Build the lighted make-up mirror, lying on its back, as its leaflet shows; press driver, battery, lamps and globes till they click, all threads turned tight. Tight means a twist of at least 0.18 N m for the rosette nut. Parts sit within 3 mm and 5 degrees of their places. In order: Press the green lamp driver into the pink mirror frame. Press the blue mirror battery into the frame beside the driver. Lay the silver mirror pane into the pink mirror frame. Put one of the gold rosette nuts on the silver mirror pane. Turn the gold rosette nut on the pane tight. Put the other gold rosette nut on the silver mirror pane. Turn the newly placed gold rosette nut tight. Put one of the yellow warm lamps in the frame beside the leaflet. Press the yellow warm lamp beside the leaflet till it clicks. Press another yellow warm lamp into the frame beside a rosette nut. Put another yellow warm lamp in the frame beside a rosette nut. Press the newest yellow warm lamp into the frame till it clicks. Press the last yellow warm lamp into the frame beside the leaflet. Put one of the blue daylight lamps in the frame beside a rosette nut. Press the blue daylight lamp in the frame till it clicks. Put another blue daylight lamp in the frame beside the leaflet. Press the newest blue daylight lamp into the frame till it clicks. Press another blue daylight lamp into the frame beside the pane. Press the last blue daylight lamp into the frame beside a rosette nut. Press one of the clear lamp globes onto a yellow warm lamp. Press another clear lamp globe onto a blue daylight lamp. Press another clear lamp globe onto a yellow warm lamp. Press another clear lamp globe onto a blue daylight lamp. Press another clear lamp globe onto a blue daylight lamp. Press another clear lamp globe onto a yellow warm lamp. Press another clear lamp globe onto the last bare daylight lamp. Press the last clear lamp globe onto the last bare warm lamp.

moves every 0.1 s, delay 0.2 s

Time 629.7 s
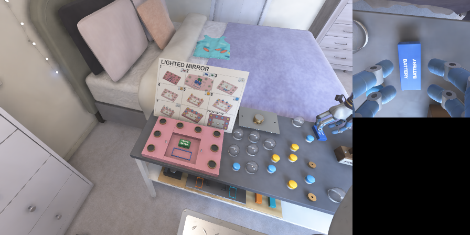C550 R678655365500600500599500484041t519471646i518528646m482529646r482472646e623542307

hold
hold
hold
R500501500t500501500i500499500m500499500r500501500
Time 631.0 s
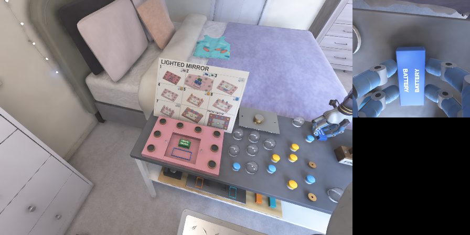C550 R677660365500600500599500484032t519476646i518524646m482524647r482477646e624545308

R455464501500493500500i500452468m500452468
R444478500500491501500r500547469
R439489499500488501500t500535480r500547470
R438495498500486500500
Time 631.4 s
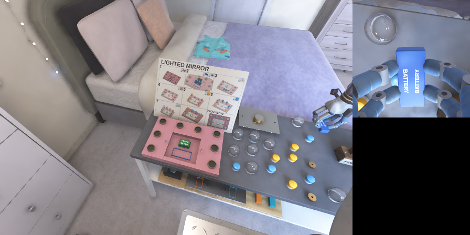C550 R665644365501600500600499490027t519479645i518522646m482522646r482479645e615527306

R437499498499486500500
R436500497499485501500
R437499495500484501500
R437499494500483500500
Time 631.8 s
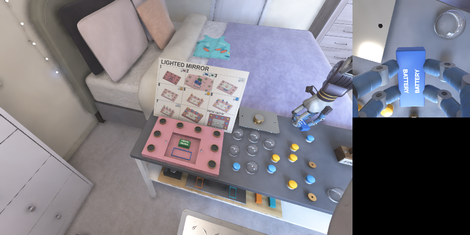C550 R638641364501600500600499510027t519479645i518522646m482522646r482479645e602513307

R437500493500482500500
R437500493500482501500
R438499492500482501500
R437500491499482501500
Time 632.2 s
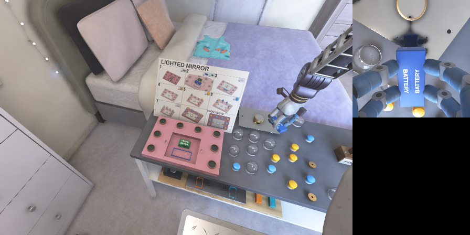C550 R611641361501600500594499535027t519479645i518522646m482522646r482479645e587504308

R437500489499481500500
R438499488500481500500
R438499487500482501500
R438500487500483501500
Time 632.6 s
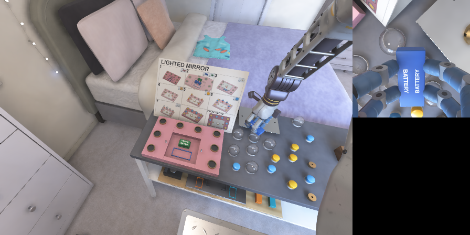C550 R584641356501600500581500559027t519479645i518522646m482522646r482479645e572498309

R438500486500483501500
R439499485500483500500
R439500483500484500500
R439501482500485501500
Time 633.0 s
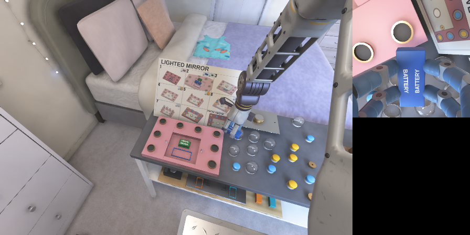C550 R557641350500600500562499578027t519479645i518522646m482522646r482479645e556494307

R439503482499486501500
R440506482499487501500
R443512480500489501500
R448517481500491500500
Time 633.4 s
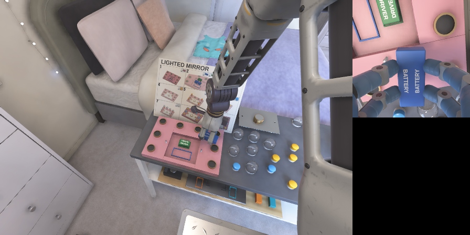C550 R531641342500600500542500591027t519479645i518522646m482522646r482479645e538493305

R460520486500493500500
R474518491500496501500
R488510495
R496503498
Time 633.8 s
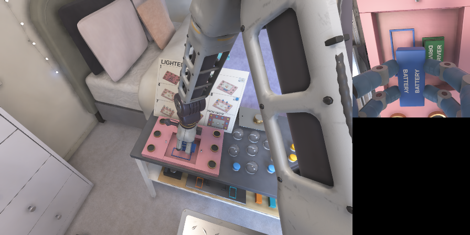C550 R509648334501600500529499596027t519479645i518522646m482522646r482479645e522497304

hold
hold
R501512500500499500500
R501523501
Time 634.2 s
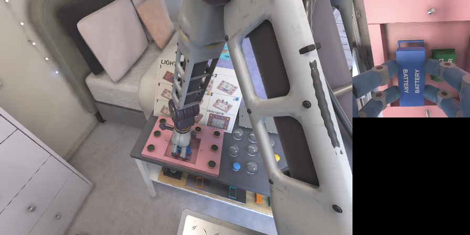C550 R506651333500600500528500596027t519479645i518522646m482522646r482479645e519499305

R501521501
R500511500
R500505500
hold
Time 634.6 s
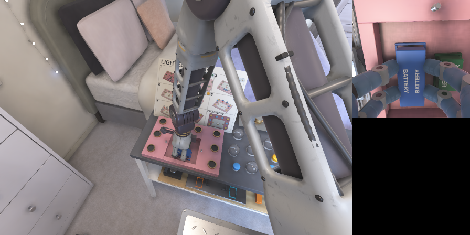C550 R506658333500600500527500596027t519479645i518522646m482522646r482479645e518505310

R500500500
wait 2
R500503500
R500507499
R501511499
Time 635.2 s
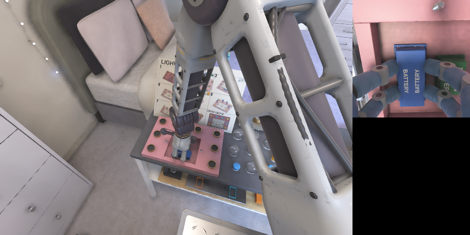C550 R506659333500600500527500596027t519479645i518522646m482522646r482479645e517506310

R501514499
R501513499
hold
hold
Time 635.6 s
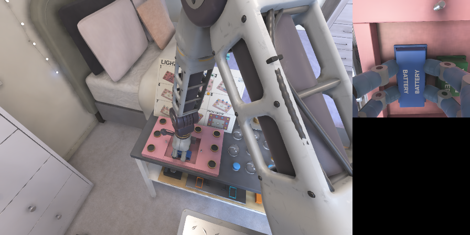C550 R506660333500600501527499596027t519479645i518522645m482521645r482479645e517507311

R501506499t500519493i500472489m500472489r500527489
R500500500t500499500i500499500m500499500r500501500
R500498500i500500501m500500501r500500501
R500498500i500500499m500500499r500501500
R500497500t500500499i500500499m500500499r500501499
R500496500i500500499m500500499r500500499
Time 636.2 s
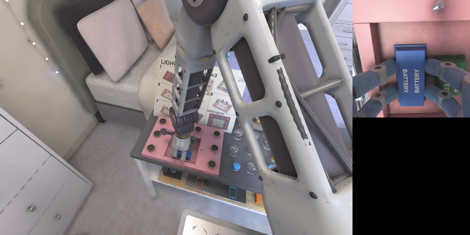C550 R506659333500600500527500596030t519477646i518523646m482523646r482477646e517506311

R501486500t500497500i500502500m500502500r500498499
R504475501i500502500m500502500r500498499
R514464502500503500500i500504500m500504500r500497500
R526458505500506500500t500498501i500503501m500503501r500497501
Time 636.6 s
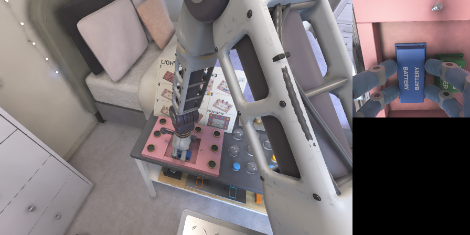C550 R506657333500600500527500596033t519476645i518524646m482524646r482476645e518504309

R540463508500511500500t500498501i500503501m500503501r500497501
R551474512499516500500t500498501
R557486514499521500500r500498501
R559494517500523499500
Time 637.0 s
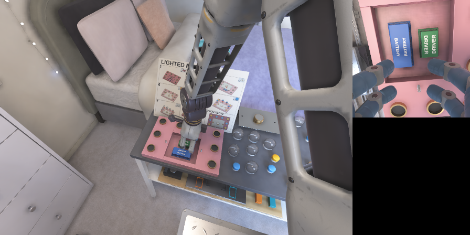C550 R517641335500600501536499593040t519472646i518528646m482528646r482472646e529491301

R559499519500525499500t500499500
R558500520500527499500
R557500523500529500500
R557501525500529500500
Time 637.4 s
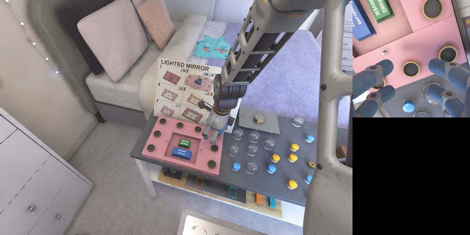C550 R541637343500600500565500576042t519471646i518529647m482529647r482470647e546490302

R556500527500529499500
R554500529500529499500
R553500531500529499500
R552501532500528499500
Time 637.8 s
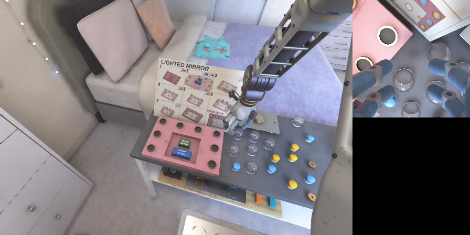C550 R566637354499600500591501542043t519470646i518529647m482529647r482470647e561493306

R550504534500525499500
R549507535500523500500
R546513535501520500500
R541518533501516499500
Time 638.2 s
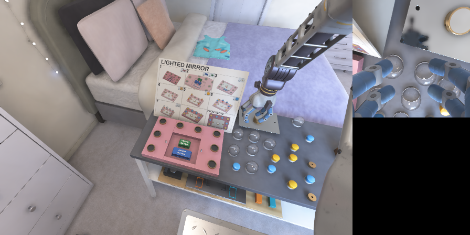C550 R588637368500600499600500501043t519470646i518529647m482529647r482470647e574502311

R530520526500511499500
R519517518500506499500
R509510509501503500500
R503504502501501500500
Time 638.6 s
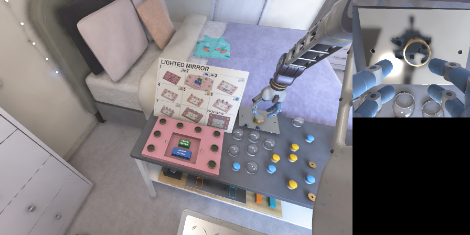C550 R604643381500600500598500478043t519470646i518529647m482529647r482470647e583516319

R500500500
hold
hold
hold
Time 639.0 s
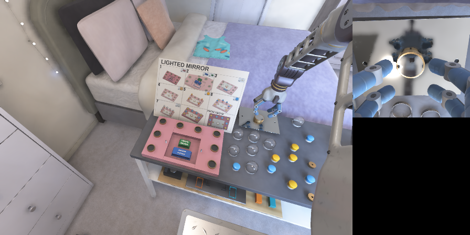C550 R608647384500600500597500474043t519470646i518529647m482529647r482470647e585519320

R500513501
R499526501
R499527501
R500517500
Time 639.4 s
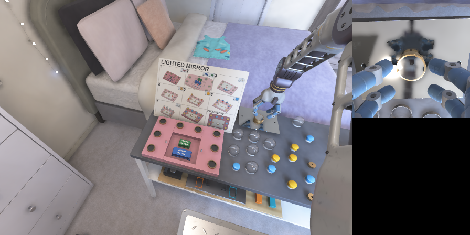C550 R608651385500600500597500474043t519470646i518529647m482529647r482470647e585521321

R500508500
R500502500
R500500500500501500500
hold
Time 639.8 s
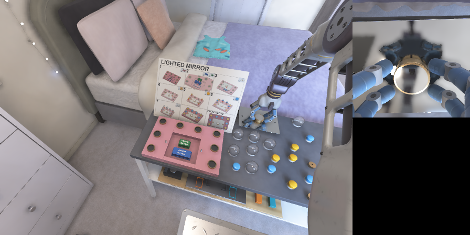C550 R607657385500600500597500474043t519470646i518529647m482529647r482470647e586526324

hold
R500501499t500501500i500498500m500498500r500502500
R500503499t500505500i500495500m500495500r500505500
Rt500508500r500505500
Rt500505500i500495500m500495500r500505500
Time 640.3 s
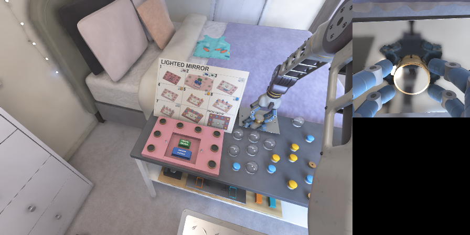C550 R607657385500600500596500473042t519470646i518529647m482529647r482471647e586526324

Rt500505500i500495500m500495500r500505500
R500498500t500499500i500500499m500499500r500505500
R500487499t500514495i500480493m500480493r500520493
R499475495t500528487i500461480m500461480r500538480
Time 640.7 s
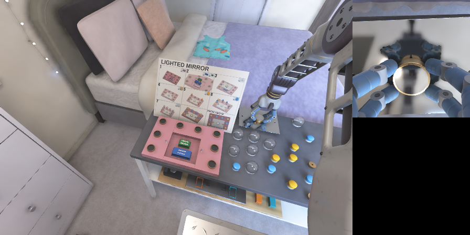C550 R607658385500600500596500473032t519476647i518525647m482524647r482476647e586527324

R498464481t500531484i500457475m500458474r500541474
R497462465t500490505i500512506m500513506r500487506
R494470453
R495487467
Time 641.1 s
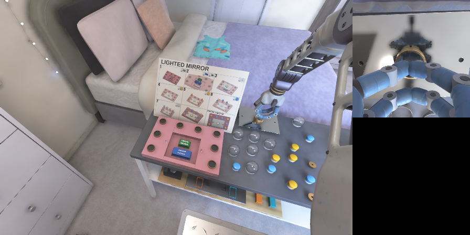C550 R607649381500600500596500473000t519493640i518503638m482505639r482495639e585518319

R498498487
R500501499
hold
hold
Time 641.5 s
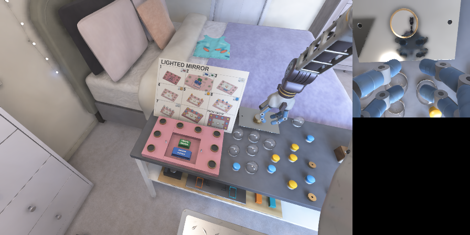C550 R605641368500600500596500473022t519481647i518518646m482519646r482482646e584506311

R500494504i500501500r500499500
R501488510t500496500i500504500m500504500r500496500
R503489521t500493500i500508500m500508500r500492500
R505497531t500491500i500509500m500509500r500491500
